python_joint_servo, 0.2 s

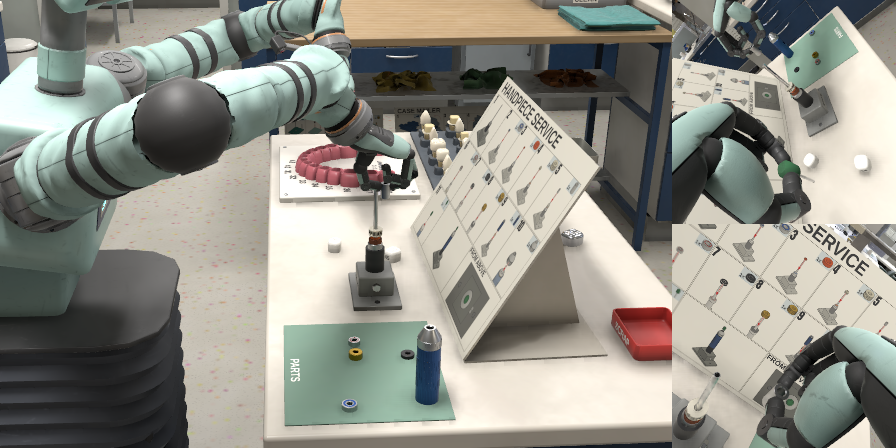R joints 120 74 -92 121 -121 71 -116, 506 -128 178, 2 21 -98, 100 0 2, 3, tips 15 26 91, 16 48 92, 6 36 56. L joints 85 71 -46 113 131 -84 18, 455 130 185, 0 0 -100, -34 94 0, 4, tips 15 -27 90, 16 -48 92, 5 -38 54. Torso joints 209. Base. Camera 367 -1280 642, 6 91 -40, 100 -6 0
right.servo_j([2.099, 1.298, -1.605, 2.104, -2.104, 1.234, -2.029])
right.gripper.move(0.003)
right.move_thumb(0.015, 0.026, 0.091)
right.move_index(0.016, 0.048, 0.092)
right.move_middle(0.006, 0.036, 0.056)
left.servo_j([1.475, 1.242, -0.804, 1.978, 2.293, -1.460, 0.314])
left.gripper.move(0.004)
left.move_thumb(0.015, -0.027, 0.090)
left.move_index(0.016, -0.048, 0.092)
left.move_middle(0.005, -0.038, 0.054)
torso.move(0.209)
base.move(0.000, 0.000, 0.000)

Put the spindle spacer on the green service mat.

right.servo_j([2.002, 1.374, -1.635, 2.129, -2.158, 1.141, -2.036])
right.gripper.move(0.000)
right.move_thumb(0.015, 0.030, 0.089)
right.move_index(0.016, 0.044, 0.091)
left.servo_j([1.475, 1.242, -0.805, 1.977, 2.293, -1.461, 0.312])
left.gripper.move(0.000)
left.move_thumb(0.015, -0.030, 0.089)
left.move_index(0.016, -0.044, 0.089)
left.move_middle(0.005, -0.037, 0.054)
